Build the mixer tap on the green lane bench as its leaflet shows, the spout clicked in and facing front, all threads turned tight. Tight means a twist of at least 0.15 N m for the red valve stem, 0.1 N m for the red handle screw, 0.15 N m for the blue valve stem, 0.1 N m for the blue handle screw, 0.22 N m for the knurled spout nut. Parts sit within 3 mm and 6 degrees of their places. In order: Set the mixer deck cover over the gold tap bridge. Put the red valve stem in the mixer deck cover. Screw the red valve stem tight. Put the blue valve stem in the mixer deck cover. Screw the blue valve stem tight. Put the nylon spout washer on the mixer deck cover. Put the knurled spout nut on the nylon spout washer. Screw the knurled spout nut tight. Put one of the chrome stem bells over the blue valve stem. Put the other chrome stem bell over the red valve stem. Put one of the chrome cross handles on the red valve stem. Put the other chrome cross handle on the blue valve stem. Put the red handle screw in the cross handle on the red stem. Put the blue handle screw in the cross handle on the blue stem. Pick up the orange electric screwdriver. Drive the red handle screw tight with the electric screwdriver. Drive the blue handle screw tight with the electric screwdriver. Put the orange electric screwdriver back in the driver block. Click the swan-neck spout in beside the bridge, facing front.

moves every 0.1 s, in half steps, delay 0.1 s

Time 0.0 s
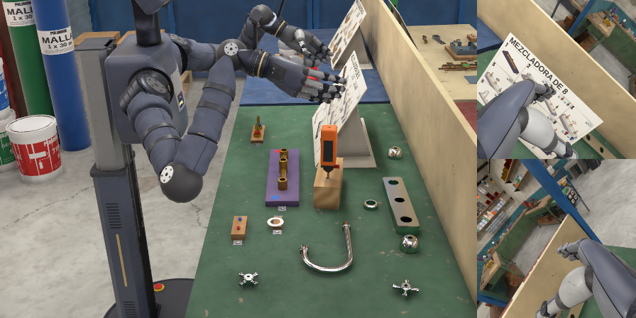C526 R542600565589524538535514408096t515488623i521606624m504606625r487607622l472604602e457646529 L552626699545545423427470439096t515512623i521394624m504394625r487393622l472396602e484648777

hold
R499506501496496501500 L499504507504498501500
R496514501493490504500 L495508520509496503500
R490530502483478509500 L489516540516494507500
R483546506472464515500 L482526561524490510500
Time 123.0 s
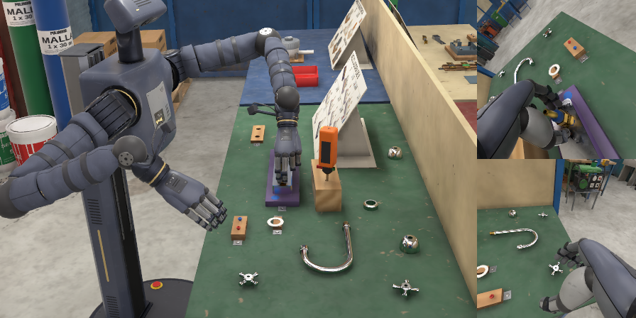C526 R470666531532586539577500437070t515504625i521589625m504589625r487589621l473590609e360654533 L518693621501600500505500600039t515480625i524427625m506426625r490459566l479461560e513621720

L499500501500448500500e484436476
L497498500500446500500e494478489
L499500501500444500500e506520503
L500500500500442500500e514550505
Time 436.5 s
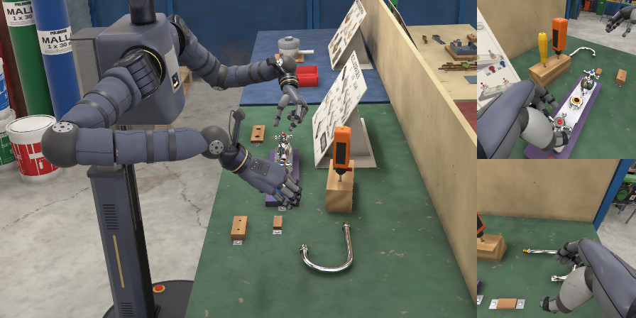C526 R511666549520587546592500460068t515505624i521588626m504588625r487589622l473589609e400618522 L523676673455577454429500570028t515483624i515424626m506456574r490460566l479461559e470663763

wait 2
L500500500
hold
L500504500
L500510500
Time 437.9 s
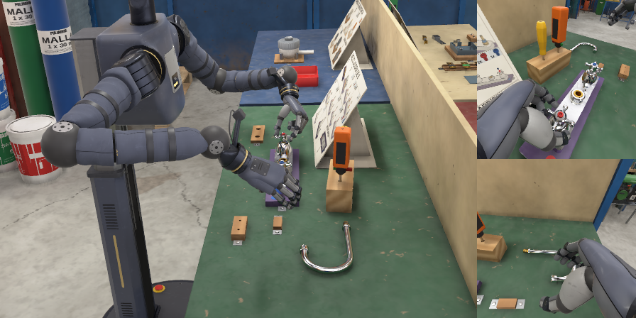C526 R511666549520587546592500460068t515505624i521588626m504588625r487589622l473589609e400618522 L523685673455577454429500570028t515483624i515424626m506456574r490460566l479461559e468665762

Lt500496500i500505500
Lt500495500i500506500
Lt500495500i500506500
Lt500495500i500506500
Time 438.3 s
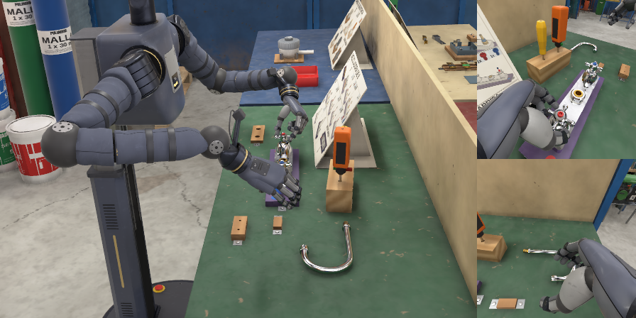C526 R511666549520587546592500460068t515505624i521588626m504588625r487589622l473589609e400618522 L523685673455577454429500570023t515480625i515428626m506456574r490460566l479461559e468666761

Lt500496500i500506500
Lt500496500i500507500
Lt500495500i501507500
Lt500495500i500502500
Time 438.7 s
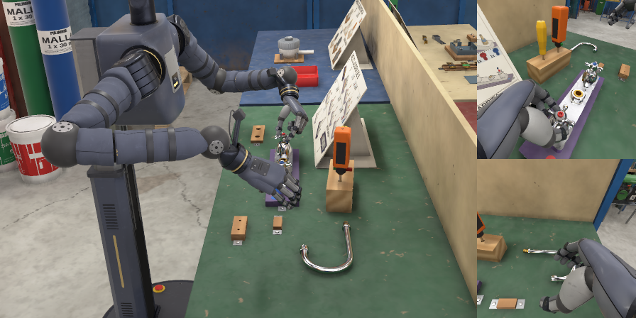C526 R511666549520587546592500460068t515505624i521588626m504588625r487589622l473589609e400618522 L523685673455577454429500570015t515475625i515434626m506456574r490460566l479461559e468666762

Lt500495500i500501499
Lt499499500i500505499
Lt501488496i503517495m500500499r500500499l500500499
Lt502476491i505529489m500500497r500500497l500500497
L500500500500502500500t504468486i507536483
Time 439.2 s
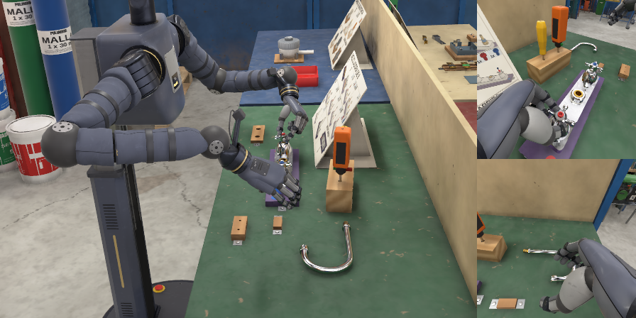C526 R511666549520587546592500460068t515505624i521588626m504588625r487589622l473589609e400618522 L523685672455577454429500570010t515471625i515436626m506456574r490460566l479461559e468666761

L500500500500508500500m500500497r500500497
L501500501500512500500t504468486m500500497r500500497l501499498
L501500501500516500500m500500497l501499498
L501498501500516500500m500500497r500500497l501499498
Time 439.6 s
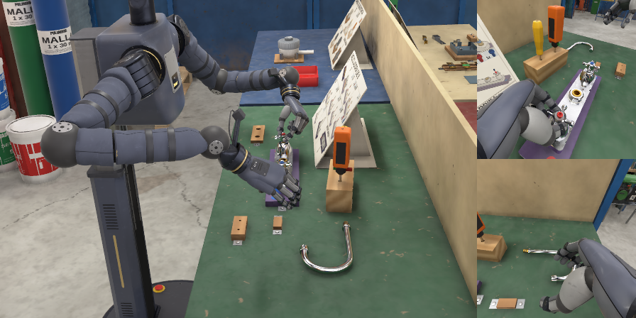C526 R511666549520587546592500460068t515505624i521588626m504588625r487589622l473589609e400618522 L523685672453577456433500574008t515470624i515438626m507456570r490460562l479460556e469666760

Lt503472488i506531485m500500497r500500497l500500498
Lt503470487i506533484m500500497l500500498
Lt504469486i507534483m500500497r499499498l500500498
Lt504469487m500500497l500499498
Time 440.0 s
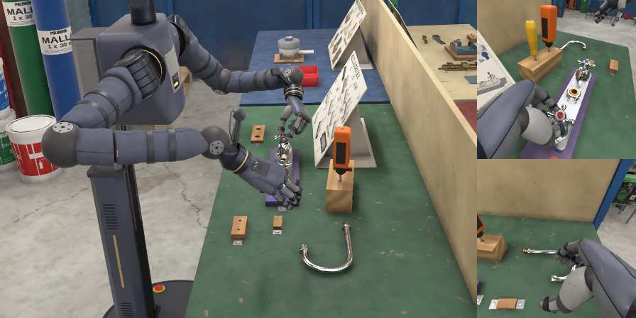C526 R511666549520587546592500460068t515505624i521588626m504588625r487589622l473589609e400618522 L523685672450577460438500578008t515469624i516438626m507456566r491460559l479460553e472665759

L500498500500502500500m500499498
L501500501500506500500m500499498r500499499l500499499
L501500501500510500500
L500500500500512500500
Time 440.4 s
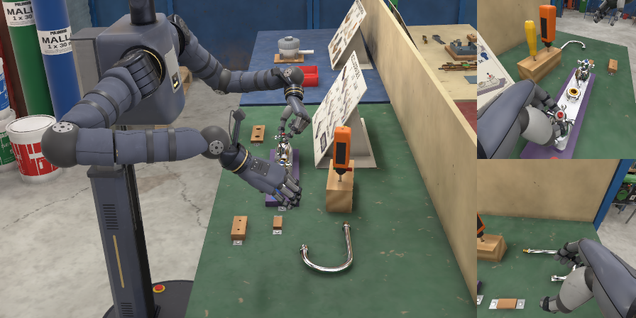C526 R511666549520587546592500460068t515505624i521588626m504588625r487589622l473589609e400618522 L523685672449577461439500580008t516470624i515438626m507455563r490459557l478459551e472665759

L500500500500512500500r500499499
L500498500500512500500
L500498500500512500500
L500498500501508501500t500468486r500499499
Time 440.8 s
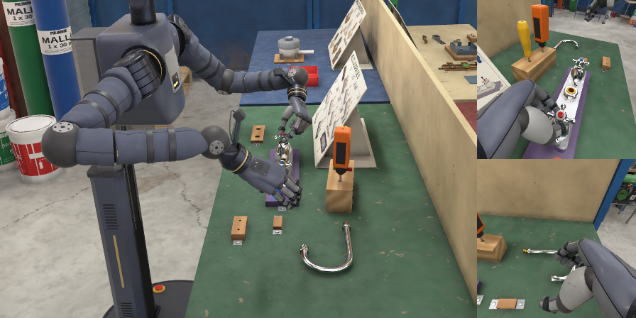C526 R511666549520587546592500460068t515505624i521588626m504588625r487589622l473589609e400618522 L523685672446577465446501584008t518470624i515438626m507455562r490458556l478458551e475665757

L499498501
L499498501500502500500
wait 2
Lt498476491i505526489
Lt499491498i501509498
Lt500501500i500499500
Lt500502500i500498500
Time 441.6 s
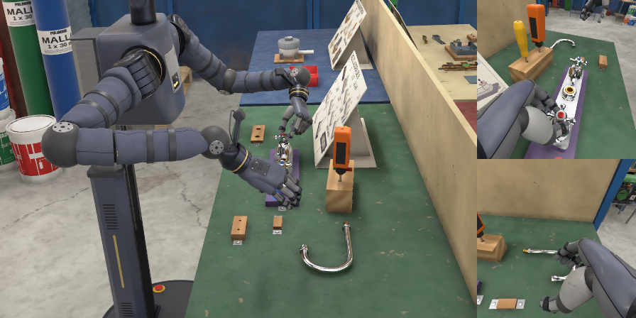C526 R511666549520587546592500460068t515505624i521588626m504588625r487589622l473589609e400618522 L523685672445577467449500586009t519470624i515438626m507455562r490457556l478458551e476665756

Lt500503500i500497500
Lt499504500i500497500
Lt497506500i500495499m500501505r500502504l501502502
Lt496506500i500495499m500501504r500501503l500502505
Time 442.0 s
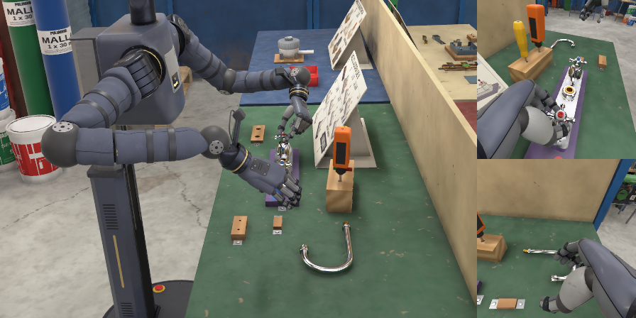C526 R511666549520587546592500460068t515505624i521588626m504588625r487589622l473589609e400618522 L523684672445577468449500586014t519473624i515434626m507455562r490457556l478458551e477665756

Lt495504500m500501509r500502507l500501504
Lt496501500i500499500m499501507r500501504l500501503
L500500500500502500500i500501500m499500506l500500502
L500500500500506500500t498499500r500500502
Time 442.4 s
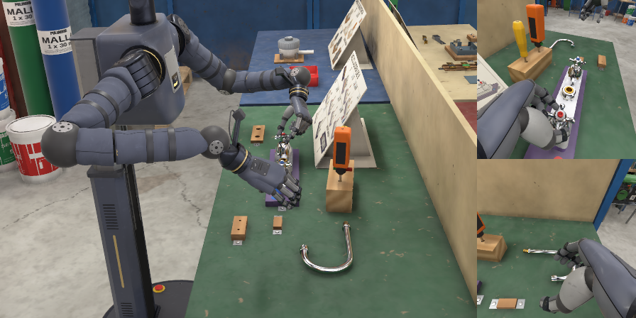C526 R511666549520587546592500460068t515505624i521588626m504588625r487589622l473589609e400618522 L523685672445577468450500586021t515479624i515429625m507457571r490460562l478460556e477665756

L501500499500510500500t499497500m500499502r500500504l501500503
L500500497500514500500t500487498i501510498m500500499r500500502l501500501
L500500497500514500500t501479494i502518495m500500497r500499498l501500498
L500500497500514500500t501476493i503521494r500500497
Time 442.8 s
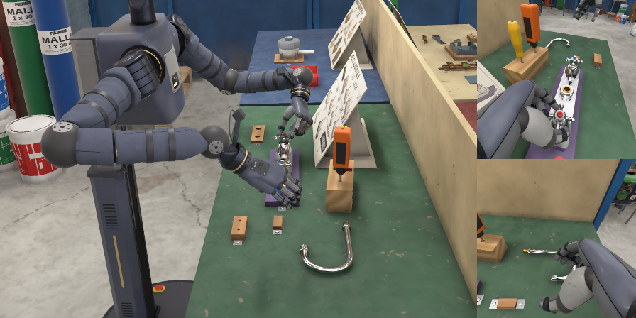C526 R511666549520587546592500460068t515505624i521588626m504588625r487589622l473589609e400618522 L523685672443577472455500590019t516477625i515430625m506457573r490460565l479461558e479664754

L499500499500514500500t498484496i502515496m500500497r500500497
L496500499499510501500t498492498i502509498m500500497r499500497l500500498
L494500497t497497499i501505499m500500497l500499498
Lt496500500i501502500m500500497r500500497l500499498
